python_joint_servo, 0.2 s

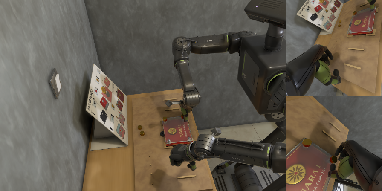R joints 93 7 -115 101 -91 102 2, 383 -73 49, 1 1 -100, 2 -100 -1, 17, tips 17 25 107, 17 69 108, 7 44 74, -10 41 66, -22 39 59. L joints 112 75 -123 110 105 -42 -21, 450 295 130, 0 -2 -100, -69 73 -1, 21, tips 17 -21 107, 17 -72 108, 6 -44 74, -10 -40 67, -22 -39 60. Torso joints 421. Base. Camera 550 970 992, 2 -80 -59, -99 6 -11
right.servo_j([1.624, 0.126, -2.002, 1.758, -1.587, 1.775, 0.033])
right.gripper.move(0.017)
right.move_thumb(0.017, 0.025, 0.107)
right.move_index(0.017, 0.069, 0.108)
right.move_middle(0.007, 0.044, 0.074)
right.move_ring(-0.010, 0.041, 0.066)
right.move_little(-0.022, 0.039, 0.059)
left.servo_j([1.963, 1.306, -2.144, 1.914, 1.829, -0.726, -0.359])
left.gripper.move(0.021)
left.move_thumb(0.017, -0.021, 0.107)
left.move_index(0.017, -0.072, 0.108)
left.move_middle(0.006, -0.044, 0.074)
left.move_ring(-0.010, -0.040, 0.067)
left.move_little(-0.022, -0.039, 0.060)
torso.move(0.421)
base.move(0.000, 0.000, 0.000)

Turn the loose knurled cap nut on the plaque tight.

right.servo_j([1.691, 0.145, -2.085, 1.959, -1.829, 1.684, -0.250])
right.gripper.move(0.016)
right.move_ring(-0.010, 0.041, 0.065)
right.move_little(-0.021, 0.039, 0.059)
left.servo_j([1.962, 1.305, -2.144, 1.913, 1.829, -0.725, -0.358])
left.gripper.move(0.022)
left.move_little(-0.021, -0.039, 0.060)
